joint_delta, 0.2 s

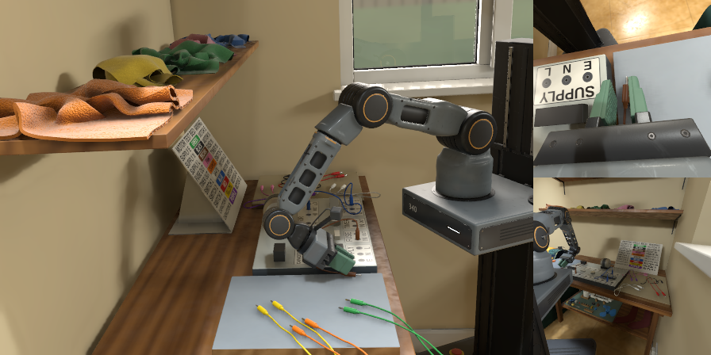R joints -2 64 78 21 90 16, 451 83 55, -75 33 -58, 41 91 -1, 19. Torso joints 498. Base. Camera 1025 1191 676, -32 -90 -31, -93 35 -6

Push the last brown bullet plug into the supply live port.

R494528462484536482500 B500500500
